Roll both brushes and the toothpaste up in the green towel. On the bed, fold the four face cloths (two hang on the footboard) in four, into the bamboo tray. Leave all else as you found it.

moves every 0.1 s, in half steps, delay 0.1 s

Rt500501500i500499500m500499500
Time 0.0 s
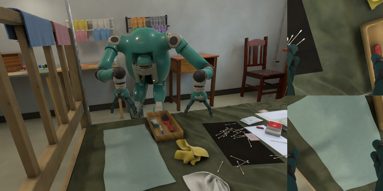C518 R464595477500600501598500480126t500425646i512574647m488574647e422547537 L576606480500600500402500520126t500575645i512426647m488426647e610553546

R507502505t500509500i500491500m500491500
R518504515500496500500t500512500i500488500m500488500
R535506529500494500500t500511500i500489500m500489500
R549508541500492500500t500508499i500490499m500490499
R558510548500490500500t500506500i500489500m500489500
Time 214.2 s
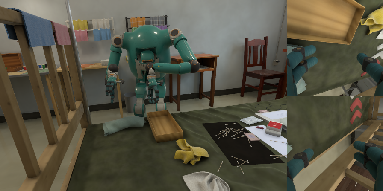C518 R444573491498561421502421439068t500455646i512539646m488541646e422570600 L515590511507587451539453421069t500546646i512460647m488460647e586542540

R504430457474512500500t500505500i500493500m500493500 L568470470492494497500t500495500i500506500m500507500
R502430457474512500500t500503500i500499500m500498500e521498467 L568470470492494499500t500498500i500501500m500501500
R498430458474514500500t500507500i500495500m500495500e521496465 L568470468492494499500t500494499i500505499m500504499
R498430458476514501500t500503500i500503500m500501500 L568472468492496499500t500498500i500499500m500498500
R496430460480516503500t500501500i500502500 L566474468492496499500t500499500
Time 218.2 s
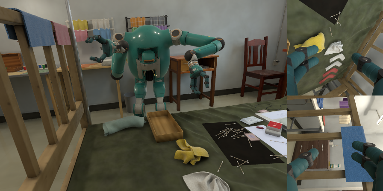C518 R439502452448500414500400500060t500461646i512538646m488538646e445552552 L579566479513574434547437438059t500539646i512463647m488462647e631512561

R447502522500510500500 L452500479500510500500 B500500522
R445500522500510500500 L450500479500510500500 B500500523
R443500523500510500500 L450500477500510500500 B500500524
R445500522500510500500 L450500479498510500500 B500500524
R443500525500510500500 L450500479498510500500 B500500524
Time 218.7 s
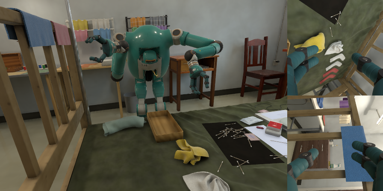C518 R439502452448500415500400500060t500461646i512538646m488538646e446554550 L579566478513574434546437438059t500539646i512463647m488462647e629515563

R445500524500510500500e469508511 L452500479500508502500 B500500523
R447500522500510500500 L452500479500508500500 B500500522
R446500520500508500500 L454500478500508500500 B500500521
R449500522500508500500 L457500480500508500500 B500500521
R453500521500508500500 L459500482500508500500 B500500520
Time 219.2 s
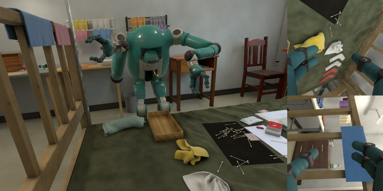C518 R439502452448500414500400500060t500461646i512538646m488538646e446556547 L579566478513574434547437438059t500539646i512463647m488462647e627519566

R456500519500508500500 L463500483500508500500 B500500519
R460500516500508500500 L465500485500508500500 B500500517
R466500513500506500500 L470500486500506500500 B500500514
R469500513500506500500 L472500488500504500500 B500500512
R475500510 L478500489500504500500 B500500511
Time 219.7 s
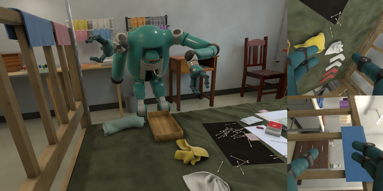C518 R439502452448500414500400500060t500461646i512538646m488538646e446557546 L579566479513574434547437438059t500539646i512463647m488462647e626520568

R481500507500504500500 L483500492500504500500 B500500509
R485500506 L489500494 B500500506
R490500503 L493500497 B500500503
L496500499
R500500500
